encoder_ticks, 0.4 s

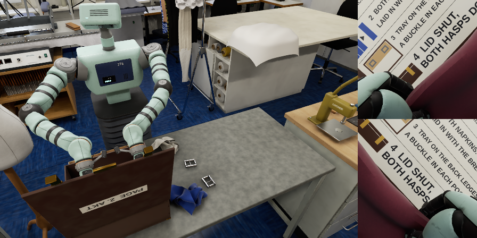R joints 68 49 -70 77 44 -52 81, 680 -221 189, 32 0 -95, 95 0 32, 3, tips 14 34 103, 18 49 105, 4 49 104. L joints 84 10 -78 47 46 -63 94, 682 -43 191, 32 0 -95, -95 0 -32, 3, tips 14 -34 103, 18 -50 105, 4 -50 104. Torso joints 313. Base. Camera 1262 -128 935, -73 31 -61, 40 92 -2
2825,2610,1257,2927,2550,1454,2969,3,14,34,103,18,49,105,4,49,104,3001,2158,1161,2580,2571,1336,3118,3,14,-34,103,18,-50,105,4,-50,104,313,0,0,2048

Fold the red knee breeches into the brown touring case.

2811,2619,1260,2951,2545,1445,2982,0,17,65,84,16,27,93,4,37,99,2990,2170,1161,2617,2564,1313,3141,0,18,-65,84,16,-27,93,4,-40,99,313,0,0,2048
